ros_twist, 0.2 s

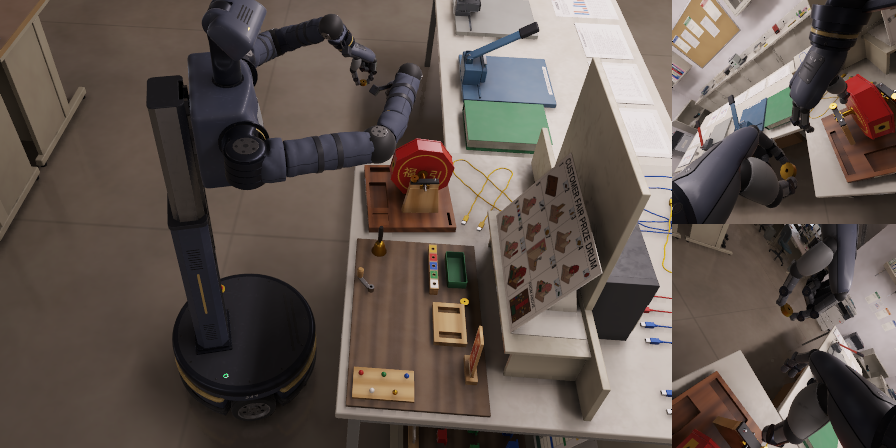R 565 178 300, 18 1 -98, -10 99 0, 78, tips 15 0 124, 24 93 125, 6 93 125, -10 40 66, -21 39 60. L 473 278 350, 0 0 -100, -100 -9 0, 9, tips 16 -30 124, 15 -64 125, 6 -45 62, -11 -43 56, -22 -42 51. Base. Camera 45 -1425 1535, 14 67 -73, 98 -18 2

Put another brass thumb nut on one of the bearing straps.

right_twist: {linear: {x: 0.000, y: 0.000, z: 0.000}, angular: {x: 0.00, y: 0.00, z: 0.00}}
right_gripper: {position: 0.079}
right_thumb: {thumb_x: 0.000, thumb_y: 0.000, thumb_z: 0.000}
right_index: {index_x: -0.005, index_y: 0.005, index_z: 0.005}
right_middle: {middle_x: 0.000, middle_y: 0.000, middle_z: 0.000}
right_ring: {ring_x: 0.000, ring_y: 0.000, ring_z: 0.000}
right_little: {little_x: 0.000, little_y: 0.000, little_z: 0.000}
left_twist: {linear: {x: 0.000, y: 0.000, z: 0.000}, angular: {x: 0.00, y: 0.00, z: 0.00}}
left_gripper: {position: 0.000}
left_thumb: {thumb_x: 0.000, thumb_y: 0.000, thumb_z: 0.000}
left_index: {index_x: 0.000, index_y: 0.000, index_z: 0.000}
left_middle: {middle_x: 0.000, middle_y: 0.000, middle_z: 0.000}
left_ring: {ring_x: 0.000, ring_y: 0.000, ring_z: 0.000}
left_little: {little_x: 0.000, little_y: 0.000, little_z: 0.000}
cmd_vel: {linear: {x: 0.000, y: 0.000}, angular: {z: 0.00}}
